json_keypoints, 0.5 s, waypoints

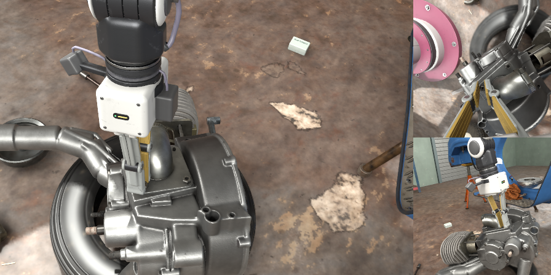R 351 -247 339, -21 -2 -98, 95 -26 -19, 13. Camera 24 -275 871, 60 -11 -79, -4 -99 10
{"arm": {"points": [376.1, -244.6, 456.2, 335.8, -242.8, 342.0, 366.9, -251.3, 335.6]}}

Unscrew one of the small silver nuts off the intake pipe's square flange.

{"arm": {"points": [370.3, -245.7, 457.8, 334.8, -256.0, 342.8, 357.0, -240.2, 337.9]}}
